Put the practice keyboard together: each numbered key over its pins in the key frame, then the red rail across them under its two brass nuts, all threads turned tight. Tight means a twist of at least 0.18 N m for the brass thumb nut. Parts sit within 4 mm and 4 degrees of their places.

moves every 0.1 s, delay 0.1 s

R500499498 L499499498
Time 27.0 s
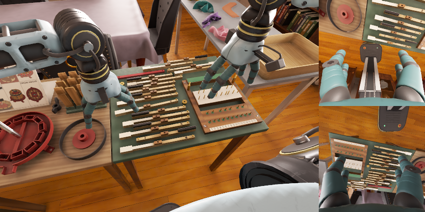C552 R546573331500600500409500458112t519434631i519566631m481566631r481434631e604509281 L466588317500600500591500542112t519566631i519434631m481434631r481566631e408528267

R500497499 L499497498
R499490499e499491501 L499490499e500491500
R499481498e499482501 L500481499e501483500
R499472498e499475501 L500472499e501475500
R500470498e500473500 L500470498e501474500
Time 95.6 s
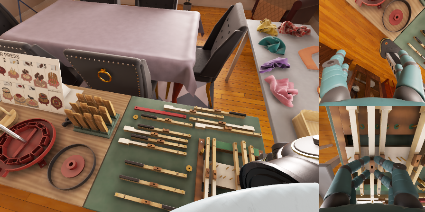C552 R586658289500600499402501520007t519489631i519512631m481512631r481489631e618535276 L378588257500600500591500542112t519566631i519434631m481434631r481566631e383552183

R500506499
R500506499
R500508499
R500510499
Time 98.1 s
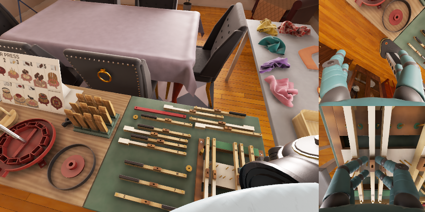C552 R586662289499600499402499521016t519485631i519517631m481517631r481485631e618538277 L378588257500600500591500542112t519566631i519434631m481434631r481566631e383552183

R470485513500506500500t500499500i500500501m500499500
R451491520500513500500i500498500r500499500
R438496526500521500500
R431498530500529500500
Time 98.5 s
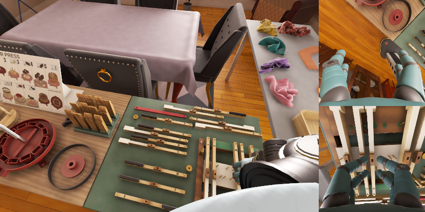C551 R575658294499600499405499530018t519484631i519518631m481517631r481484631e618543281 L378588257500600500591500542112t519566631i519434631m481434631r481566631e383552183

R430499531500533500500
R431499529500536500500
R433500528501538500500
R434500527501540500500
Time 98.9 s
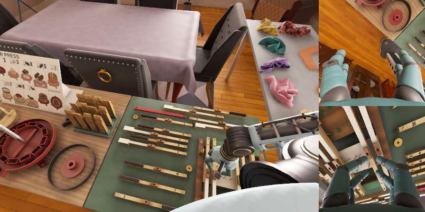C552 R548657305500600499427500569017t519484631i519517631m481517631r481484631e610558298 L378588257500600500591500542112t519566631i519434631m481434631r481566631e383552183

R435499526501540500500
R435499526500540500500e451528543
R435499526500539500500
R433499528501538501500
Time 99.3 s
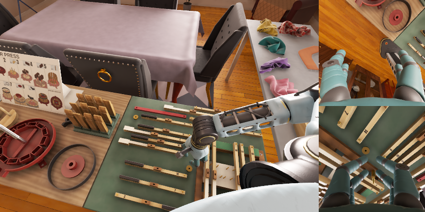C552 R525658314501600499467501594017t519484631i519517631m481517631r481484631e594569314 L378588256500600500591500542112t519566631i519434631m481434631r481566631e383552183

R432499529501537501500
R433501528501534501500
R438505526501529501500
R447511522501522501500
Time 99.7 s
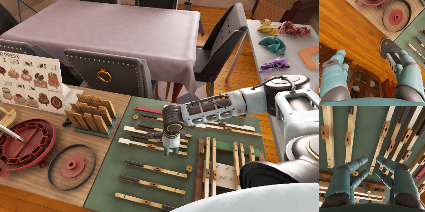C552 R505658323501600500503500600017t519484631i519517631m481517631r481484631e574577322 L378588256500600500591500542112t519566631i519434631m481434631r481566631e384552182

R460518516501515501500
R475521511501509501500
R488519505e482508500
R497514503
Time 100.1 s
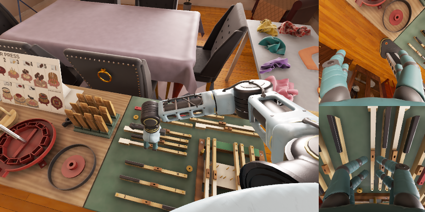C552 R491664328501600500522500598017t519484631i519517631m481517631r481484631e563582322 L378588256500600500591500542112t519566631i519434631m481434631r481566631e384552182

hold
R502503500500500500500
hold
hold
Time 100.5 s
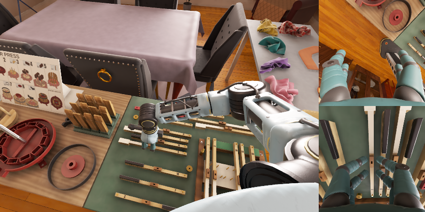C552 R491666329500600500522500598017t519484631i519517631m481517631r481484631e561582322 L378588256500600500591500542112t519566631i519434631m481434631r481566631e384552182

hold
hold
hold
R503499500
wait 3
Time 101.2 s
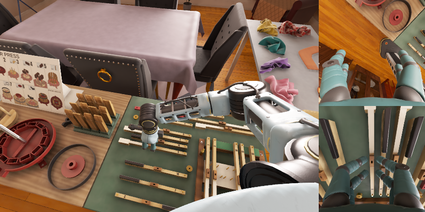C552 R491666329500600500522500598017t519484631i519517631m481517631r481484631e562582322 L378588256500600500591500542112t519566631i519434631m481434631r481566631e384552182

R501500500
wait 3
R500505499
R500511499
R500515499
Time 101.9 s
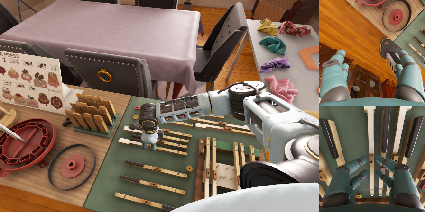C552 R491667329500600500522500598017t519484631i519517631m481517631r481484631e561583322 L378588256500600500591500542112t519566631i519434631m481434631r481566631e384552182

R500514499t500505500i500495500m500495500r500504500
R501510499
R501506499i500495500m500495500r500504500
Rt500505500i500495500m500494500r500504500
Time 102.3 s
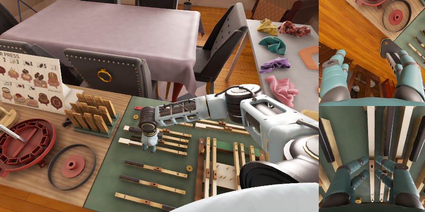C552 R491671329501600500522500598010t519487631i519513631m481513631r481487631e560585321 L378588256500600500591500542112t519566631i519434631m481434631r481566631e384552182

Rt500499500i500499500m500499500r500504500
Rt500502499i500496498m500495498r500503499
Rt500505497i500491496m500491495r500508496
Rt500507497i500490496m500489495r500509496
R501498500m500490496
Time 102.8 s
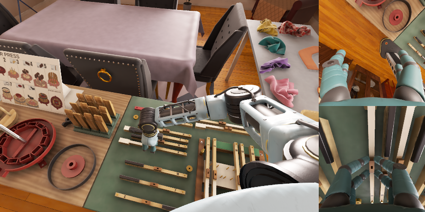C552 R490672328500600500522500598006t519489630i519511631m481511631r481488631e560585321 L378588256500600500591500542112t519566631i519434631m481434631r481566631e384552182

R502491500
R502481499
R505466498500496500500
R511454495500491500500
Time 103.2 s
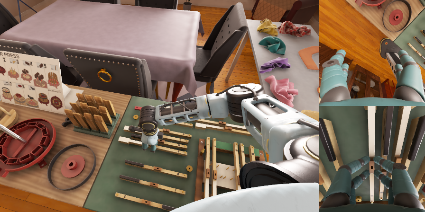C552 R491666328500600500521500598006t519489630i519511631m481511631r481488631e562583322 L378588256500600500591500542112t519566631i519434631m481434631r481566631e384552182

R525449489500483500500e533472506
R541453482500476500500
R555467475500470500500
R563482472500466500500
